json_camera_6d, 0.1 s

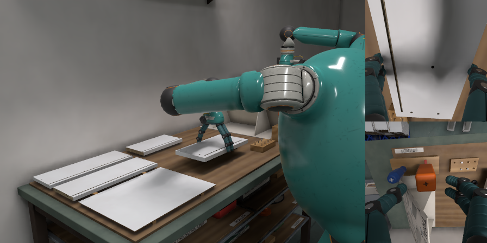R 474 -160 1521, 4 97 23, -66 20 -73, 66, tips 0 -42 146, 12 41 146, -12 41 146. L 126 94 1326, 5 98 22, -75 -11 65, 126, tips 0 78 143, 12 -76 145, -12 -76 146. Base. Camera 480, -3 -97 -24
{"right": {"position": [0.474, -0.160, 1.521], "rotation": [0.753, 0.126, -0.646, -0.657, 0.200, -0.727], "gripper": 0.066, "thumb": [0.000, -0.042, 0.146], "index": [0.012, 0.041, 0.146], "middle": [-0.012, 0.041, 0.146]}, "left": {"position": [0.126, 0.094, 1.326], "rotation": [-0.659, 0.192, -0.727, -0.751, -0.109, 0.652], "gripper": 0.126, "thumb": [0.000, 0.078, 0.143], "index": [0.012, -0.076, 0.145], "middle": [-0.012, -0.076, 0.146]}, "base": [0.000, 0.000, 0.000]}

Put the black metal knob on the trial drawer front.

{"right": {"position": [0.474, -0.160, 1.521], "rotation": [0.753, 0.126, -0.646, -0.657, 0.200, -0.727], "gripper": 0.066, "thumb": [0.000, -0.042, 0.146], "index": [0.012, 0.041, 0.146], "middle": [-0.012, 0.041, 0.147]}, "left": {"position": [0.142, 0.087, 1.347], "rotation": [-0.659, 0.193, -0.727, -0.751, -0.108, 0.652], "gripper": 0.122, "thumb": [0.000, 0.065, 0.148], "index": [0.012, -0.068, 0.149], "middle": [-0.012, -0.063, 0.150]}, "base": [0.000, 0.000, 0.000]}
